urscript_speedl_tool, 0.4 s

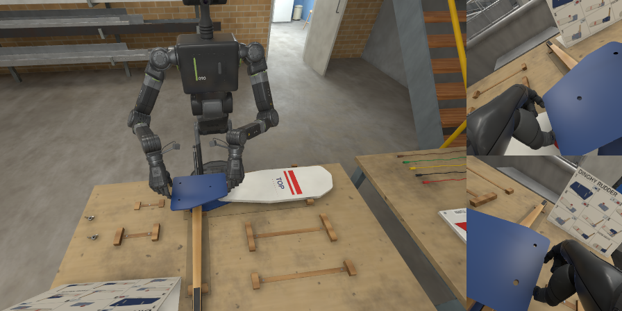R -277 763 556, 18 98 2, 12 0 -99, 32, tips 14 14 124, 15 79 125, 6 44 74, -10 40 66, -21 39 60. L -23 766 591, -19 98 -2, -13 0 99, 32, tips 14 -14 125, 15 -79 125, 6 -44 75, -10 -41 66, -21 -39 60. Base. Camera 863, 0 70 71, 100 0 0

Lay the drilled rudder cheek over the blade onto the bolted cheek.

speedl(in_tool([0.001, -0.001, -0.001, 0.00, -0.01, 0.00]), a=5) # right
rq_move(167) # right
set_thumb([0.002, 0.000, 0.000]) # right
set_index([-0.003, 0.003, -0.001]) # right
set_middle([0.000, 0.000, 0.000]) # right
set_ring([0.000, 0.000, 0.000]) # right
set_little([0.000, 0.000, 0.000]) # right
speedl(in_tool([0.000, 0.002, -0.001, 0.00, 0.01, 0.00]), a=5) # left
rq_move(173) # left
set_thumb([0.000, 0.000, 0.000]) # left
set_index([0.000, 0.000, 0.000]) # left
set_middle([0.000, 0.000, 0.000]) # left
set_ring([0.000, 0.000, 0.000]) # left
set_little([0.000, 0.000, 0.000]) # left
set_base([-0.083, 0.154, 0.004])
